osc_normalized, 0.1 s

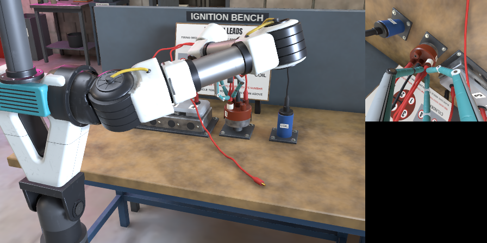R 675 -283 161, 51 -7 -85, -10 99 -14, 9, tips 0 -14 198, 6 3 196, -9 9 198. Base. Camera -615 -610 699, 84 34 -43, 36 -93 -4

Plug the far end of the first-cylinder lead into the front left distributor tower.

[0.000, 0.000, 0.000, 0.000, 0.000, 0.000, 1.00, 0.000, 0.000, 0.000, 0.000, 0.000, 0.000, 0.000, 0.000, 0.000, 0.000, 0.000, 0.000]
